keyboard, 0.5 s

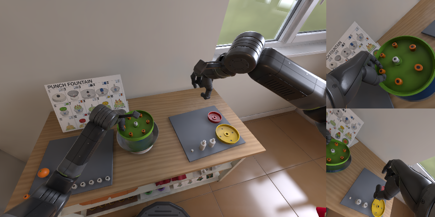R 139 328 401, -1 100 0, -34 0 94, 25, tips 16 19 106, 16 75 108, 6 44 75, -10 41 66, -21 39 59. L -198 535 391, 0 100 0, 15 0 -99, 10, tips 15 -30 124, 15 -65 126, 7 -44 64, -10 -42 58, -22 -40 52. Base. Head 0 46. Camera 1459, 0 72 69, 100 0 0

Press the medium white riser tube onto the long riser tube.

L> r28 s1 middle -1 -1 5 ring 0 0 6 little 0 -1 4
